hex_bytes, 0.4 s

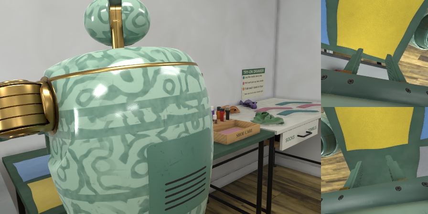R -274 309 976, -1 100 0, -65 0 76, 51. L -397 312 879, -1 100 1, 65 1 -76, 51. Base. Camera 466, -1 18 98, 100 3 0

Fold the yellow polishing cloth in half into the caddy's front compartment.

82C8178C180080082B89F7D37D88BB7FF80182B890800800800
